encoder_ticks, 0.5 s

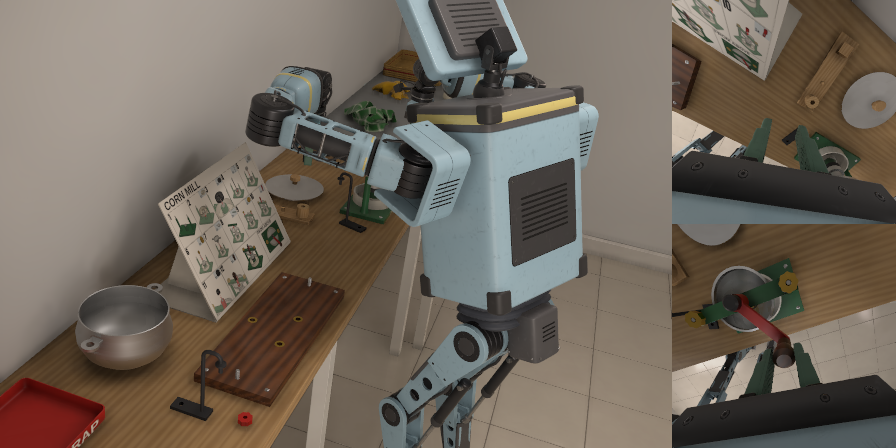R joints 106 47 -80 108 91 -95 38, 467 -211 223, 2 5 -100, 40 -91 -3, 27. L joints 119 39 -96 102 -81 89 -68, 480 178 232, -1 0 -100, 76 -65 0, 34. Torso joints 470. Base. Camera -941 1368 1020, 65 -60 -47, -64 -76 10
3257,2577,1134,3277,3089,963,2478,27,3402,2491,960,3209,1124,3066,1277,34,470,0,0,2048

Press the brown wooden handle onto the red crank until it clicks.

3246,2579,1130,3280,3078,972,2477,0,3402,2491,960,3208,1124,3066,1277,34,470,0,0,2048
